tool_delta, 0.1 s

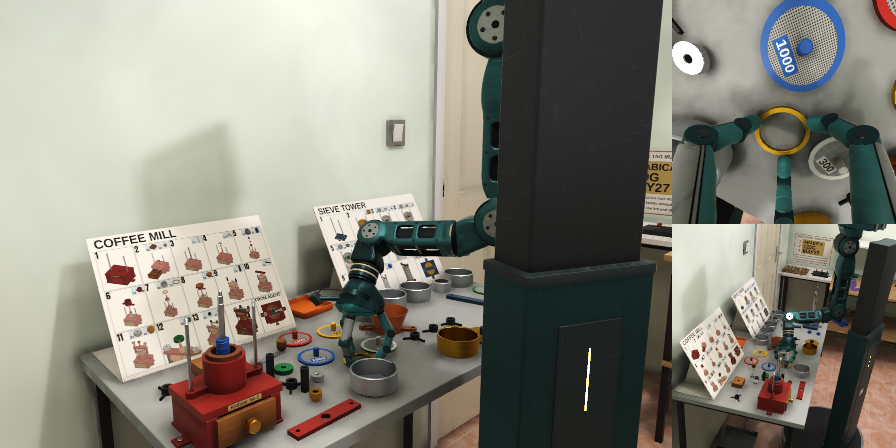R 44 463 1031, 0 100 0, 52 0 85, 61, tips 0 -40 152, 33 19 152, -34 19 152. Base. Camera 481, 0 18 98, 100 2 0

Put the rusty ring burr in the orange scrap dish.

R500500494500500500505t500498500i502501500m498501500 B500500500
